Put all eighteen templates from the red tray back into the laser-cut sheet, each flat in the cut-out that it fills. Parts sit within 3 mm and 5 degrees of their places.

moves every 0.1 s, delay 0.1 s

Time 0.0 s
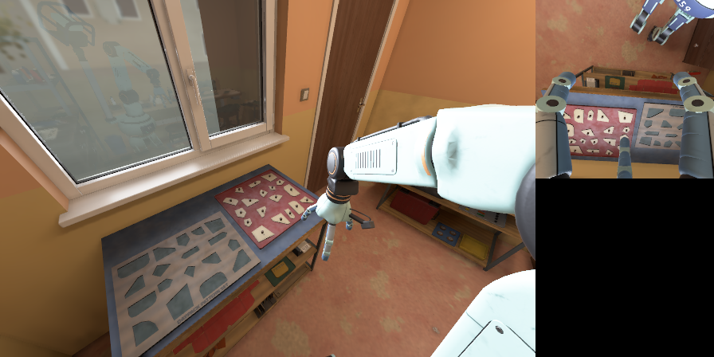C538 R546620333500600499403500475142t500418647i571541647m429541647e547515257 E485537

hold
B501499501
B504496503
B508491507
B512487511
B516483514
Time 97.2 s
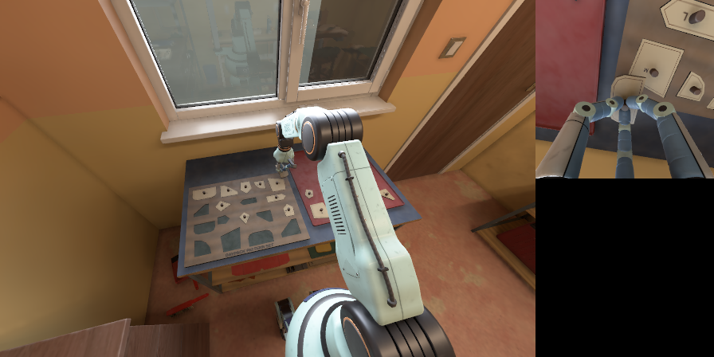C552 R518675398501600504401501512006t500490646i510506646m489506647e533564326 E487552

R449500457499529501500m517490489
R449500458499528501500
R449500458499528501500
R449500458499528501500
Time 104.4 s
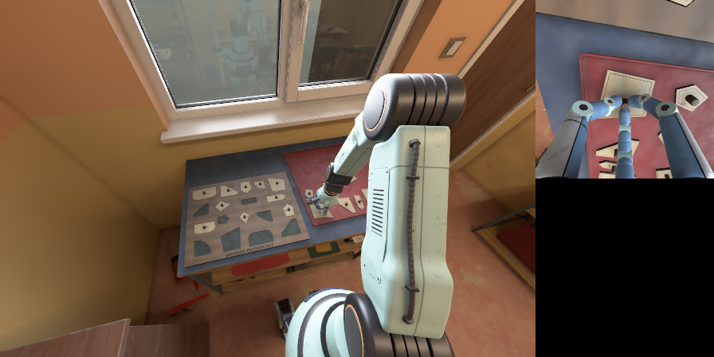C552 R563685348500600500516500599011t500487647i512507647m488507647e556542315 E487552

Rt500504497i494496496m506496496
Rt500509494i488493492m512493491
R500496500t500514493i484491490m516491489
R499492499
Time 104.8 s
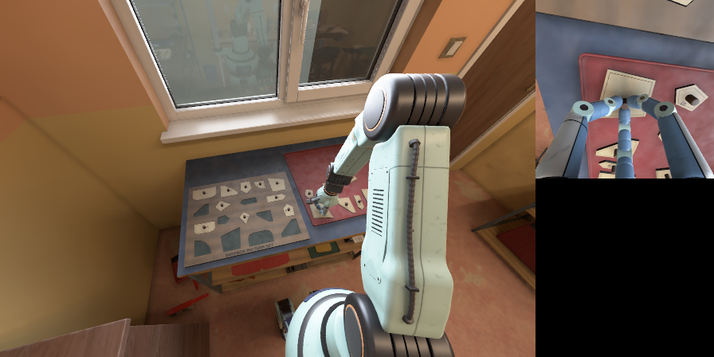C552 R563685348500600500516500599007t500488646i511506646m490505646e556542314 E487552

R495487498500497500500t500512494
R487484496500494500500
R474483492500488500500
R462486487500482500500
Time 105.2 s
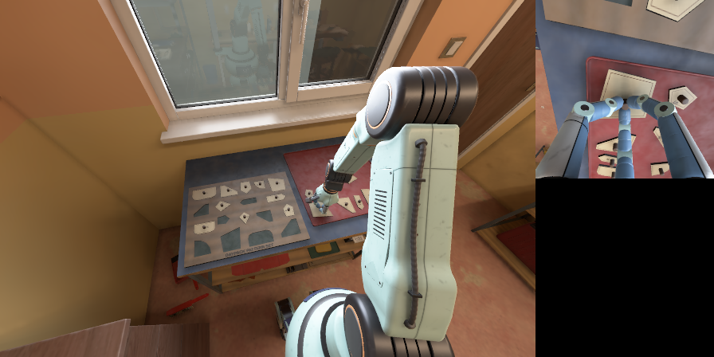C552 R560680347500600500511500599006t500489646i510506646m490505646e554538311 E487552

R449489483500476500500
R441493479499472501500
R435497478499469501500
R436499478500469500500
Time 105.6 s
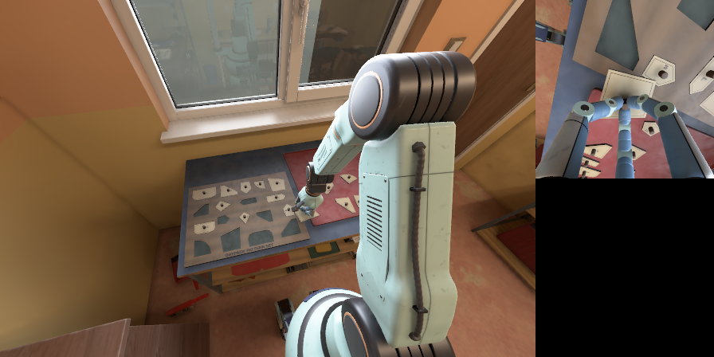C552 R539675340500600500477500597006t500489646i510506646m490505646e542532305 E487552

R435500478500469501500
R435500478499469501500
R434500478499469501500
R434500479500469501500
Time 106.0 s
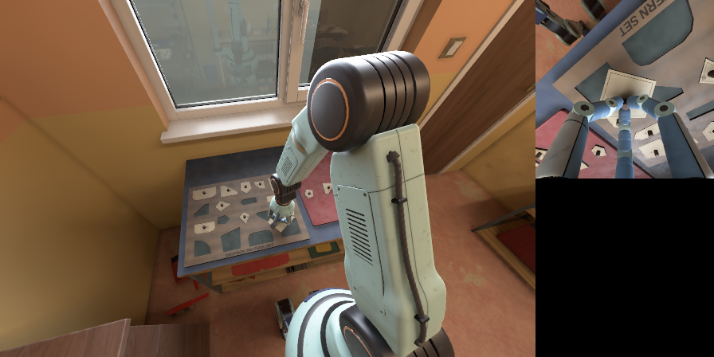C552 R511675331501600500435501576006t500489646i510506646m490505646e527532300 E487552

R435501478500469501500
R436503478500469501500
R442506480500473501500
R449509483499477501500
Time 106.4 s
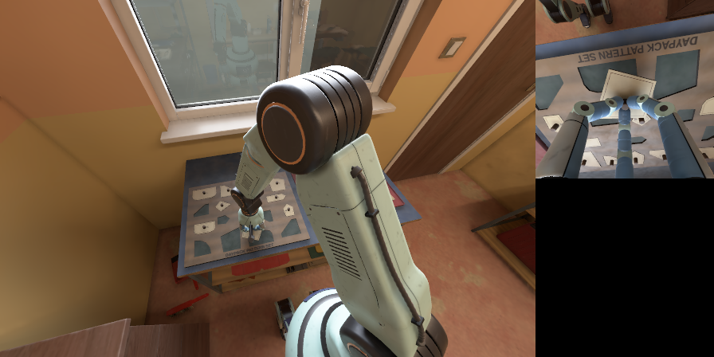C552 R482675321500600500408500538006t500489646i510506646m490505646e511534294 E487552

R460511487499481501500i485490490
R473512491500487501500
R485510495500493501500
R493508498500496501500
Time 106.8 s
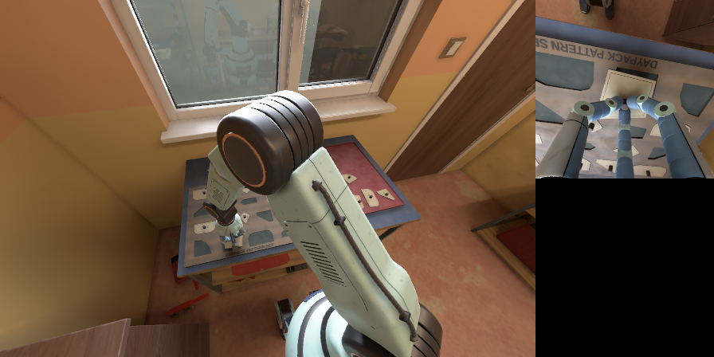C552 R465680315500600500401500511006t500489646i510506646m491505646e500540292 E487552

R498504500
hold
R500500500
hold
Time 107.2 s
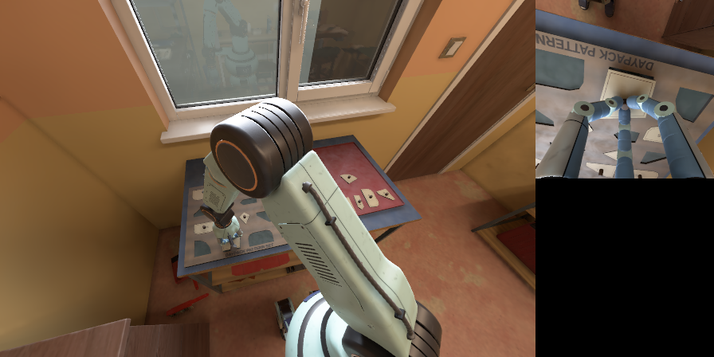C552 R463682315499600500400499507006t500489646i510506646m491505646e498542292 E487552

hold
R500502500500499500500
R499505500499498499500
R499506500m514492491
R499505500
R500505500
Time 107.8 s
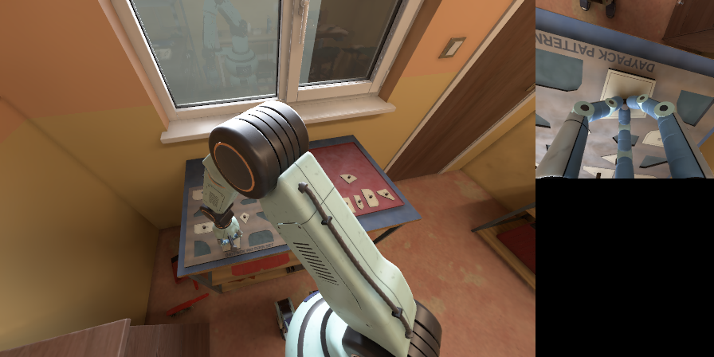C552 R463683315500600499400500505006t500489646i510506646m490505646e497544293 E487552

R500505500
R500503500
hold
hold
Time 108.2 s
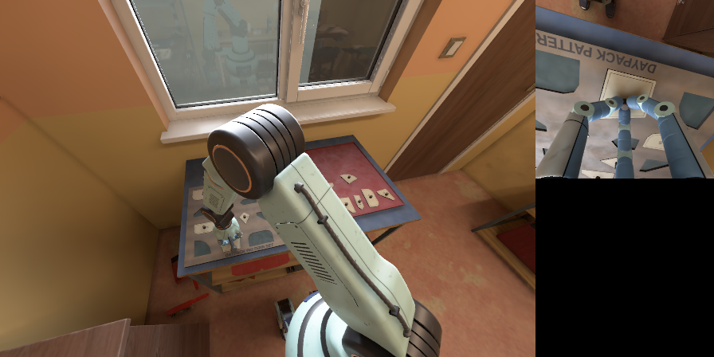C552 R462685315500600499400500505007t500489646i510506646m490506646e497545294 E487552

R500502500t500506497i492495496m507496496
Rt500499500i499500500m501500500
Rt500498500i502501500m498501500
R500500500t500496500i504502500m497502500
R501495500t500492500i507504500m493504500
R501489500t500492500i507504500m493504500
R505485501t500495500i504502500
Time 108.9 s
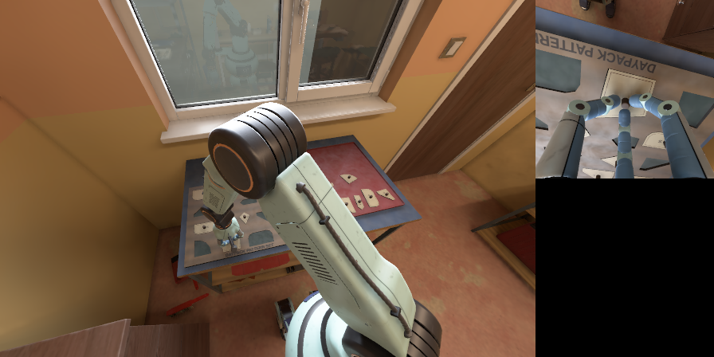C552 R463684315500600499400500505018t500482646i515509646m486508646e497544293 E487552

R511484504
R523486508t500500501
R535489511501500500500
R548493514
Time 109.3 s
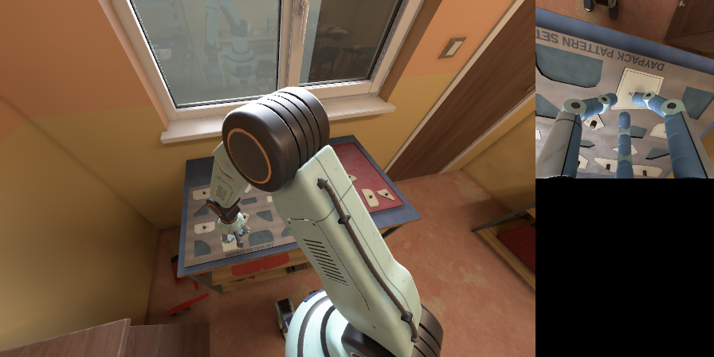C552 R468678317500600499400500505026t500479646i518510646m482510646e503539292 E487552

R556496517501500499500
R559498519
R559500519501500499500
R560501519502500499500
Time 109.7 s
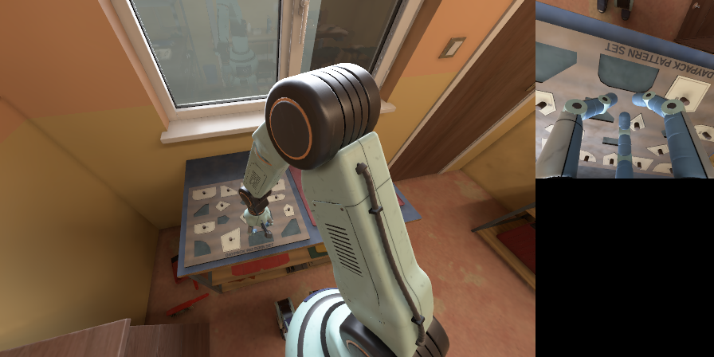C552 R491676323500600500400500505026t500479647i518510646m482510646e516534296 E487552

R559500519
R560500519501500499500
R560500519501500499500
R559500519502500499500
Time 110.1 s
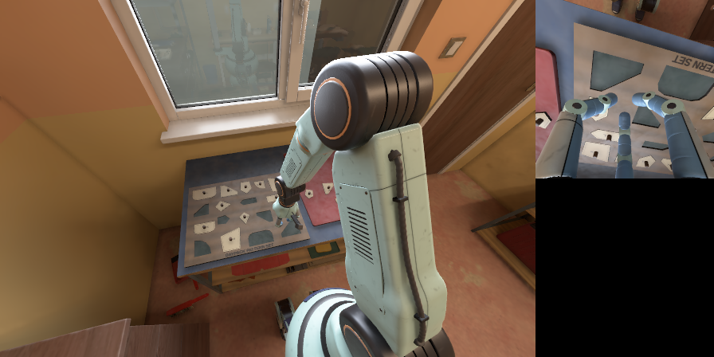C552 R520676332500600502400500505026t500479647i518510646m482510646e530532301 E487552

R561500520
R560500519501500498500
R559500519501500498500
R560500520502500499500
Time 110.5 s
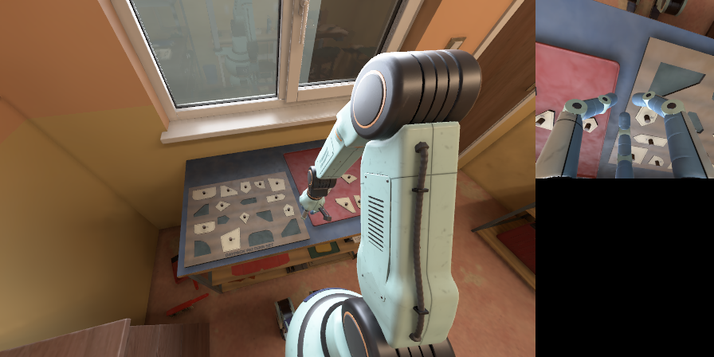C552 R547676340500600503400500505026t500479647i518510646m482510646e544532305 E487552

R560500519
R561500519501500499500
R559500519
R553502517501500499500
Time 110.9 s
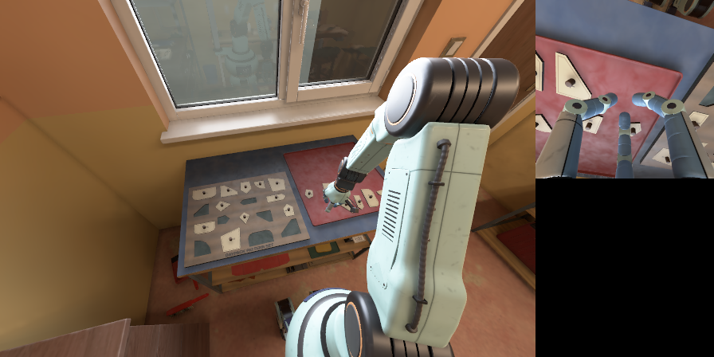C552 R573676349500600505400500505026t500479647i518510646m482510646e559535307 E487552

R547503515
R535504511501501499500
R524505507
R514504504501500499500
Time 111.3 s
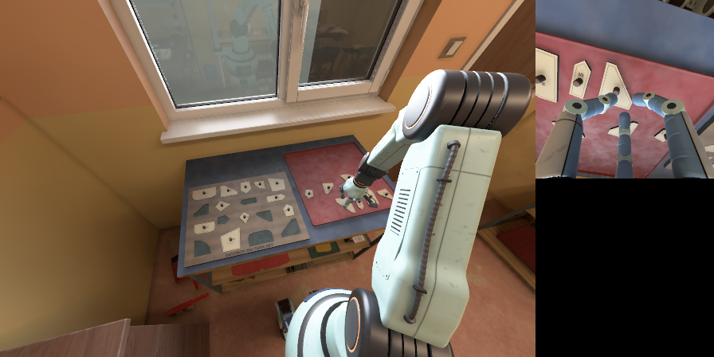C552 R591677354500600506400500506026t500479647i518510646m482510646e570539310 E487552

R507503502
hold
hold
hold
R499505501
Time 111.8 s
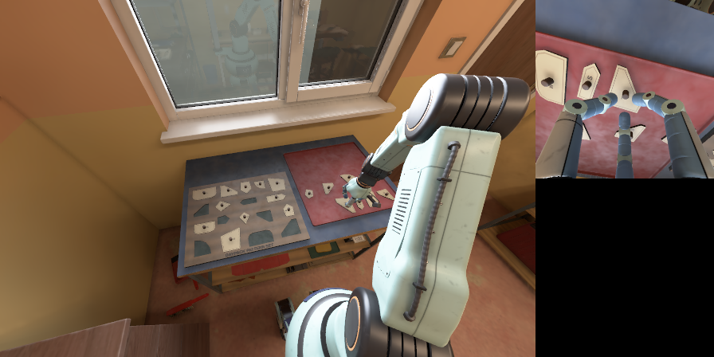C552 R594678355501600507400501505026t500479647i518510646m482510646e572541311 E487552

R499510501t500506500i497498501m503498501
R500513501
R500514500t500506499i496498500m504498500
R500511500t500506500i495497500m505497500
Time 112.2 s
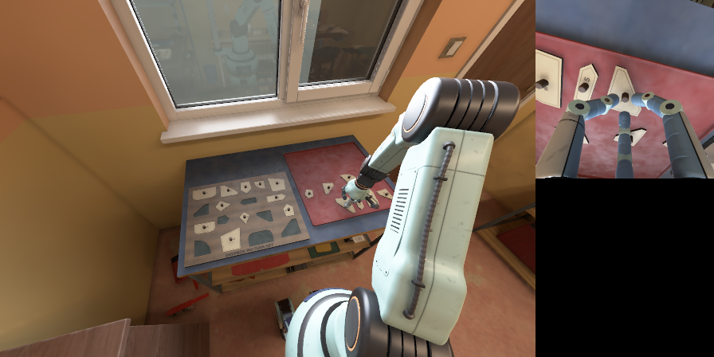C552 R594682355501600507400501506020t500483647i516509647m483509647e573543313 E487552

R500507501t500505500i495497500m505497500
R500504500t500505500i495497500m505497500
Rt500506500i495497500m505497500
Rt500503498i496498498m505498497
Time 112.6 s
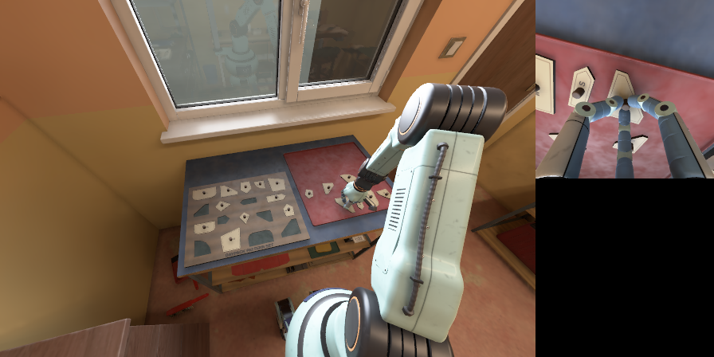C552 R594685355501600507400501505010t500489647i512507647m488507647e574546314 E487552

Rt500508495i491495494m511494493
R500501501t500512492i485491490m517491489
R500496501t500513493i484491490m517491489
R499491500
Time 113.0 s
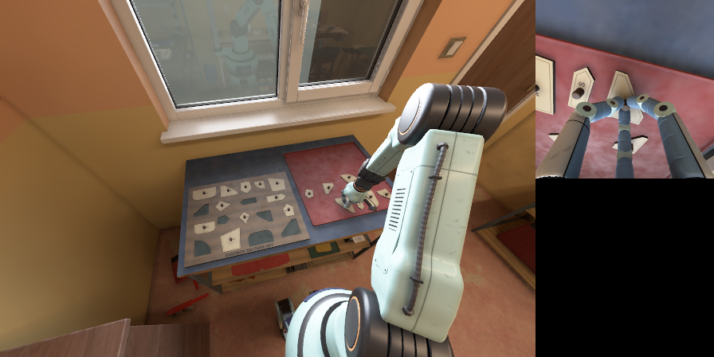C552 R594686355501600507400501505007t500491646i511506646m489506647e574546314 E487552

R494486497500503500500
R488483494500508500500
R476483489500515500500
R463484484500522500500
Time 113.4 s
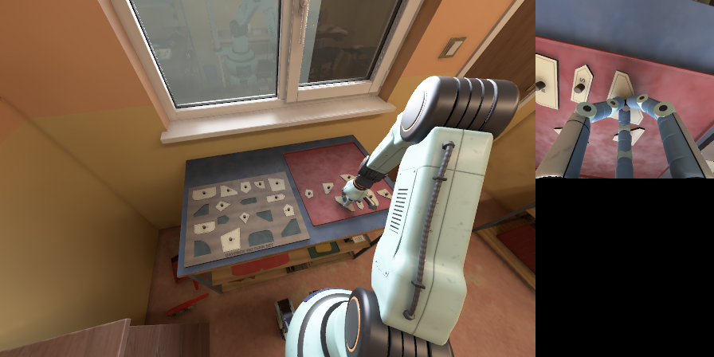C552 R591680354502600507401501511006t500491646i510506646m489506646e571541311 E487552

R450489479500530501500
R440493475499536502500
R438496474499538502500
R437499474499539502500
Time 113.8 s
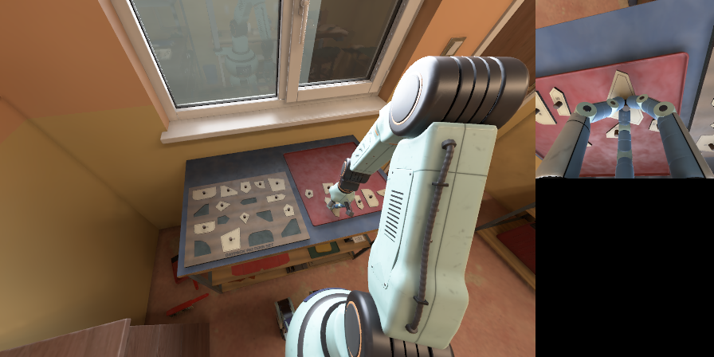C552 R571675346504600505414501551006t500491646i510506646m489506646e558533306 E487552

R438502473499539502500
R439503474499538502500
R443506475499535502500
R450509478499531502500
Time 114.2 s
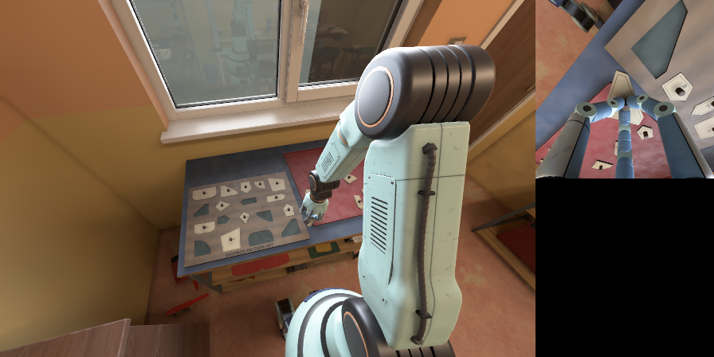C552 R544675334506600502456500590006t500491646i510506646m489506646e543530302 E487552

R462511484499523501500
R474513489499516501500
R485511493499510501500
R492508497500505501500
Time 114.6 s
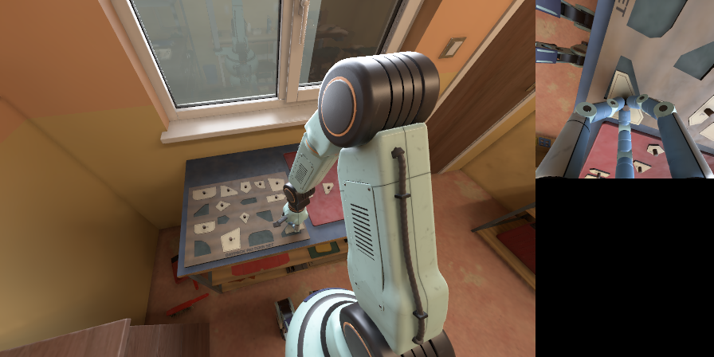C552 R527679327506600500491501600006t500491646i510506646m489506646e532533303 E487552

R497504499
hold
hold
hold
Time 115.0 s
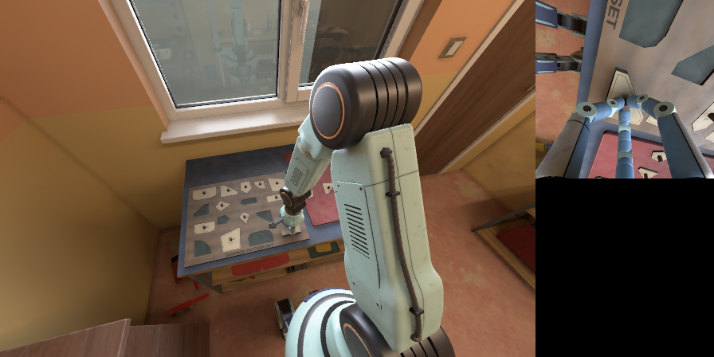C552 R525681326505600500495501600006t500491646i510506646m489506646e530534304 E487552

R500501500
R500503499
R501505499
R501506499
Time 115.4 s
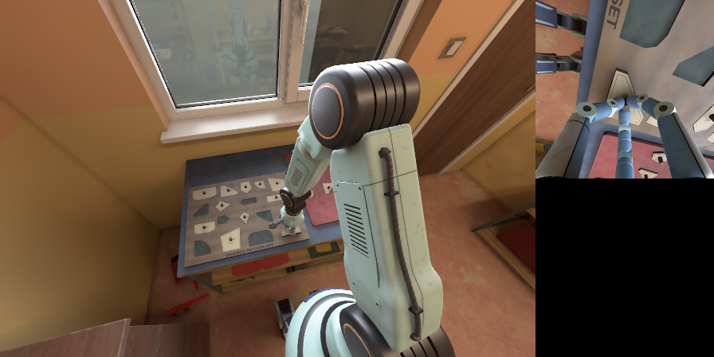C552 R525682326505600500495501600006t500491646i510506646m489506646e530535305 E487552

R500506500
R500505500
R500505500
R500504500
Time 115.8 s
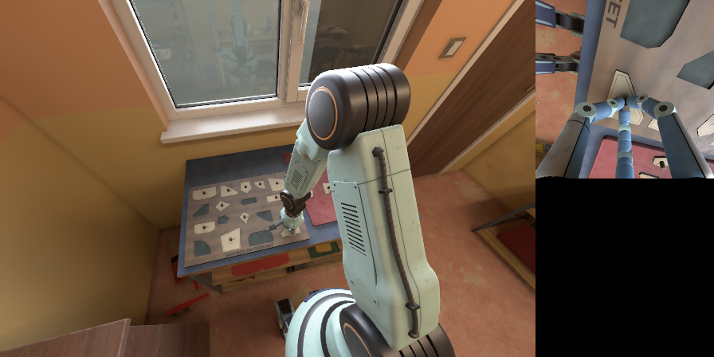C552 R525685326505600500495501600006t500491646i510506646m489506646e530537306 E487552

hold
R500500500
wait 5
R500501500t500508496i489494494m511494494
Rt500502499i497499499m503499499
Rt500498500i501501500m499501500
R500500500t500496500i503502500m497502500
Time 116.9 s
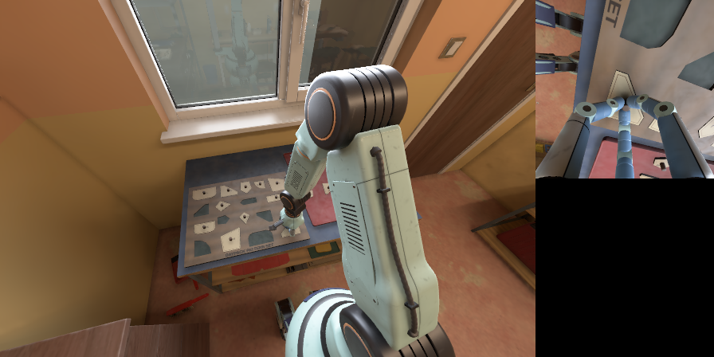C552 R525685326505600500495500600008t500490646i511506646m488506647e529537307 E487552

R500495500t500492500i506503500m495503500
R501490500t500490500i509505500m492505500
R505486502500499500500i505503500m495503500
R512484504500496500500t500496500m498501500
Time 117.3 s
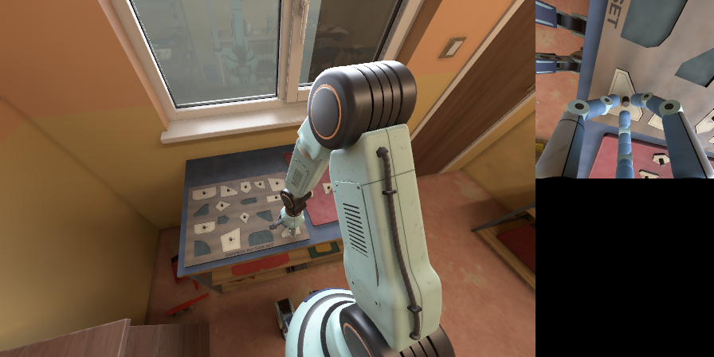C552 R526682326505600500495500600023t500481646i517510646m482510647e530536305 E487552

R525486509499492500500
R537489513499488500500
R549493518500484500500
R557497521500481499500
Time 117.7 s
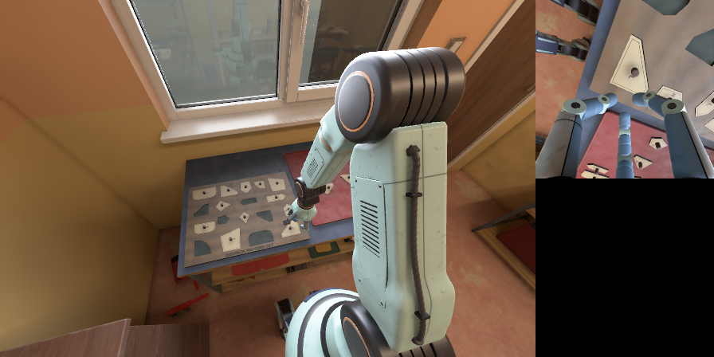C552 R538676330504600500481501598026t500479646i518511646m482510647e538531303 E487552

R561499522499480499500
R563500523499480499500
R563500523500479499500
R562500522500479499500
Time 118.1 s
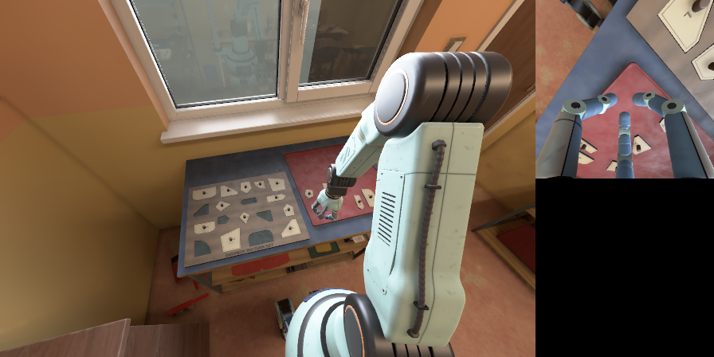C552 R565676340503600500453502588026t500479646i518511646m482510647e553533306 E487552

R561500522500480499500
R562500522500479499500
R563500523499479500500
R562500523499480500500
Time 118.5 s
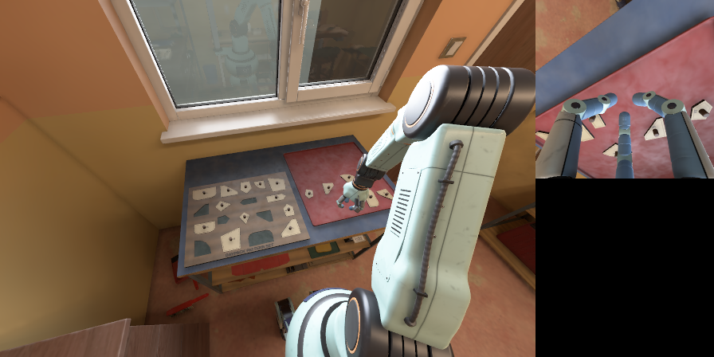C552 R592676349502600500428502569026t500479646i518511646m482510647e568537308 E487552

R561501522500480499500
R562501522500479499500
R561500522500480500500
R561500523500480500500
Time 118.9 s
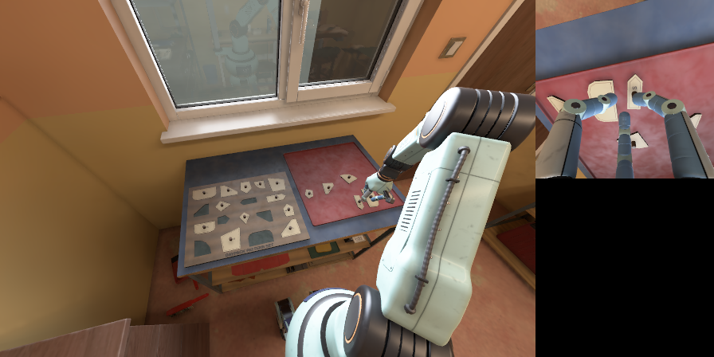C552 R619676359501600500410501544026t500479646i518511646m482510647e583546311 E487552

R556502520500481500500
R548504517500484500500
R536505514500488500500
R525505510500492499500
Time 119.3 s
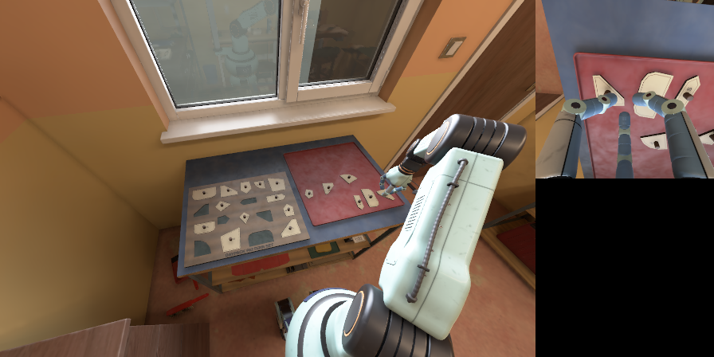C552 R642677367500600499402500520026t500479646i518511646m482510647e596560313 E487552

R515505506501495499500
R507504503
R502502501500499500500
hold
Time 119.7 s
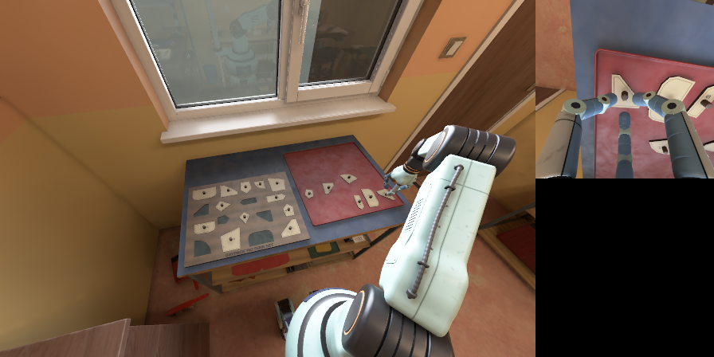C552 R648679369500600500401500513026t500479646i518511646m482510647e600567314 E487552

hold
R500504500
R500508500t500504500i496498500m504498500
R500512500
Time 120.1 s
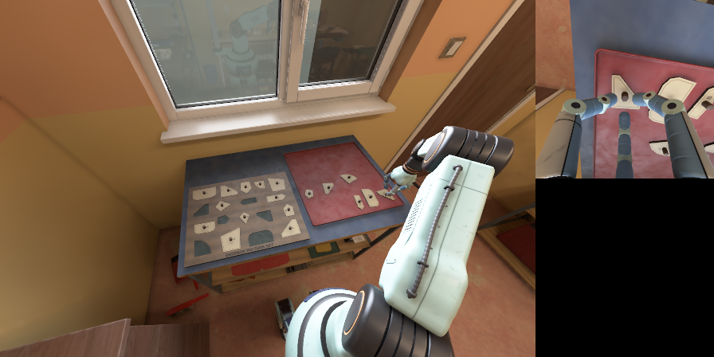C552 R648680369500600499401500513026t500479646i518511646m482510647e601568315 E487552

R499513500t500504500m505498500
R499511500t500504500i496498500m505498500
R500507500t500504500i496498500m504497500
Rt500504500i496498500m504497500
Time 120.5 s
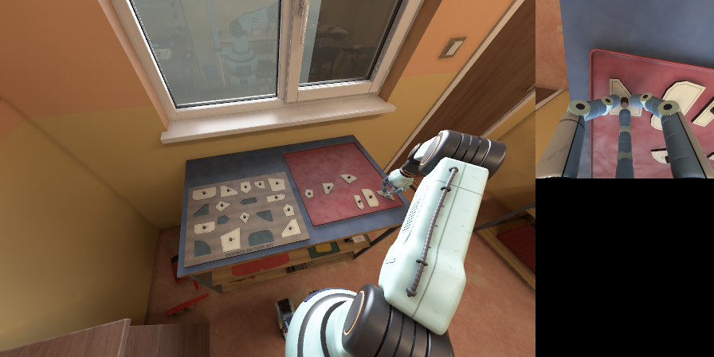C552 R648685369500600499401500513015t500484646i514508646m487508647e601571316 E487552

Rt500504500i496498500m505497500
Rt500505500i496497500m505497500
Rt500502499i497498499m504498498
Rt500506496i491495494m510494493
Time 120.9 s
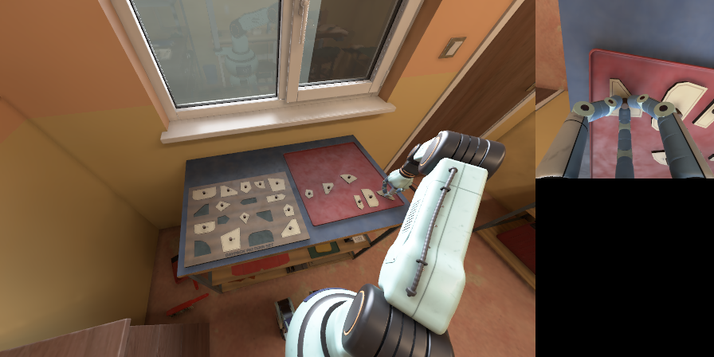C552 R648685369500600500401500513009t500487647i511507647m490506648e601571316 E487552

R500497500t500511493i486491490m515491489
R499492500t500513493i485491490m516491489
R494486499501501500500
R487483499501503500500t500508496i490495495m510494494
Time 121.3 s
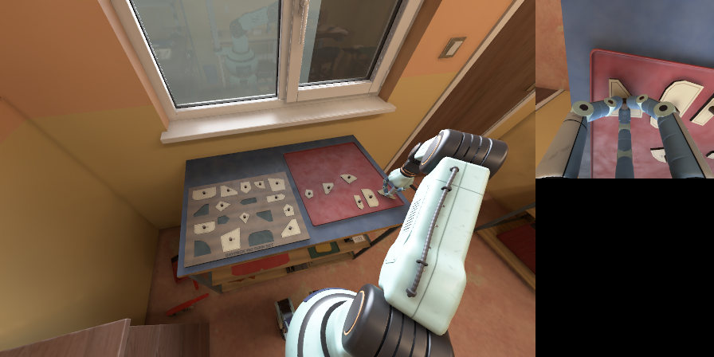C552 R647683369500600500401500513006t500488646i510506646m491505646e601570315 E487552

R474484497500506500500
R460486496499509500500
R447489495499511500500i490494494
R436493494500513500500
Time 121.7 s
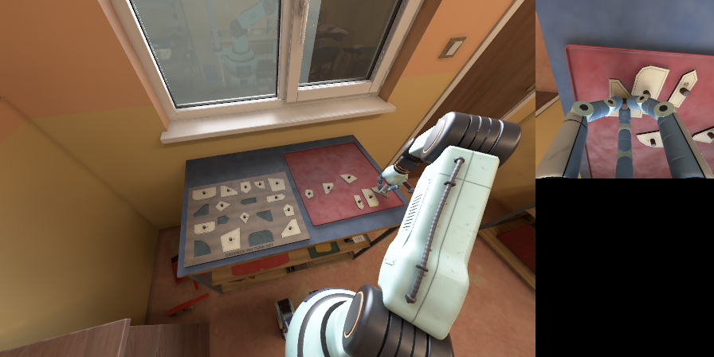C552 R637677368500600500402500521007t500488646i510506646m491505646e594559314 E487552

R433497493500515501500t500509496m511493493
R433499493500515501500t500510495i488493492m513492492
R432500493499515501500t500511494i486492491m514491491
R432500493499514501500t500512494m515491490
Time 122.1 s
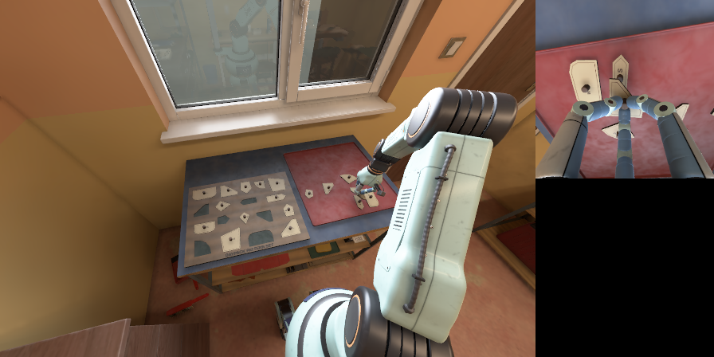C552 R604675365501600500410501544007t500488646i510506646m491505646e578548314 E487552

R434500494500514501500
R434500494500514501500
R433500494500515501500
R432500494500515501500
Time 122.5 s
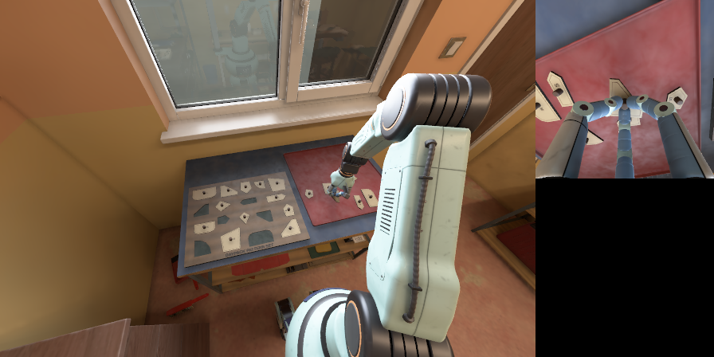C552 R574675362501600500422501563006t500488646i510506646m491505646e563542313 E487552

R433500493500514501500
R433499494500515502500
R434500493499515502500
R432500493499515501500
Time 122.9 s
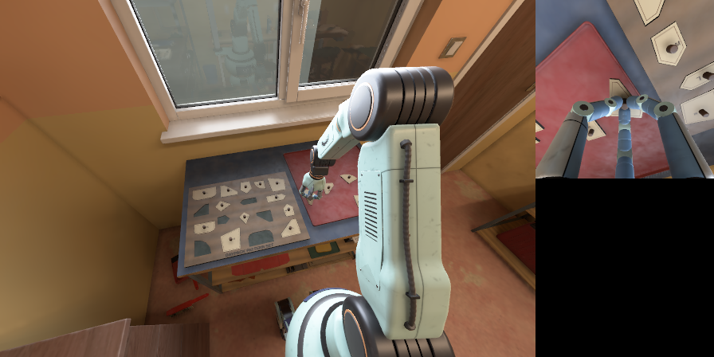C552 R549675360501600500436500577006t500488646i510506646m491505646e547539312 E487552

R432500494500515501500
R432500494500515501500
R433500494500514501500
R433500494500514501500
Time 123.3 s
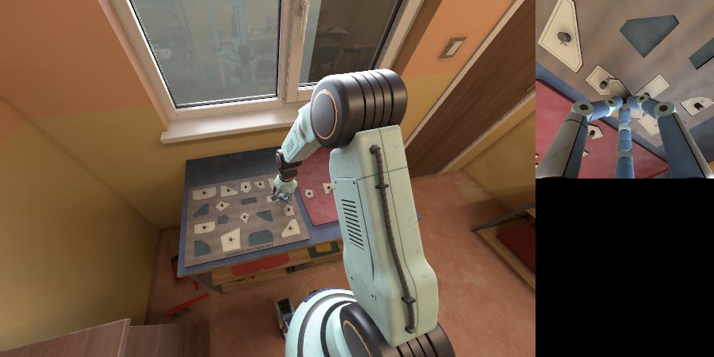C552 R515675357501600500457501590006t500488646i510506646m491505646e532540310 E487552

R433500493500515501500
R432500493500515502500
R432500494499515502500
R433500494499515501500
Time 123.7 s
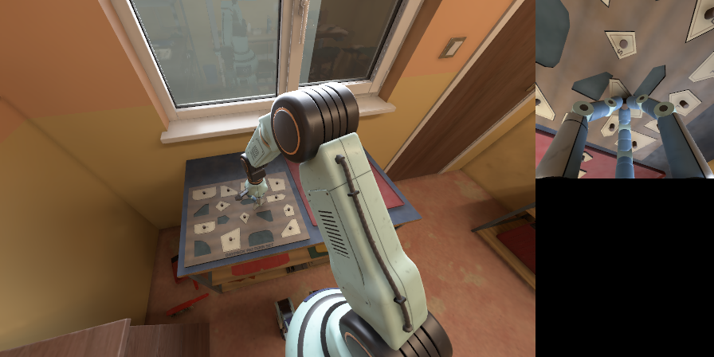C552 R486675354500600500478500597006t500488646i510506646m491505646e517544308 E487552

R433500494500515501500
R433500493500514501500
R434501494500514501500
R433502494500515501500
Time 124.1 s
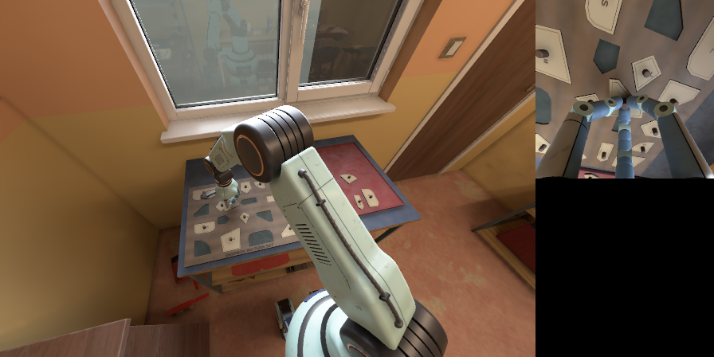C552 R460675351500600499497501600006t500488646i510506646m491505646e502552305 E487552

R440506495500513501500
R449509495500511501500
R461511496500509501500
R472512498500506501500t500510495i489492493m512492492
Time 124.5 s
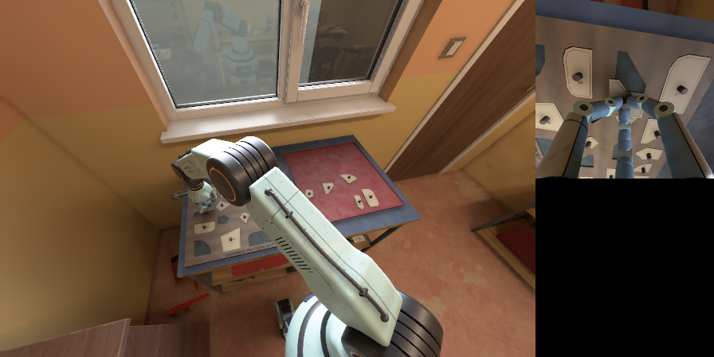C552 R431678349500600499519501598006t500488646i510506646m491505646e489566303 E487552

R484511499500503501500t500509495i491493494m510492493
R493507500t500508496i491494495m510493494
R498504500
hold
